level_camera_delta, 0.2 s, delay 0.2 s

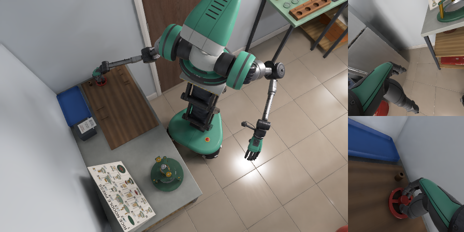R -659 1577 982, -1 100 0, -96 -1 27, 22, tips 15 29 124, 24 66 125, 6 66 125, -10 40 61, -21 39 55. L 391 1488 387, 0 100 2, 33 -1 94, 96, tips 15 12 123, 21 -101 126, 4 -106 126, -13 -107 122, -28 -104 102. Base. Camera 1609, -5 92 39, 100 5 0

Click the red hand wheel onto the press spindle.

R501488497500498500485t502523492i498488497m500490496r500500496l500501498 L500500500t500500500i500496499m500500500l500500500
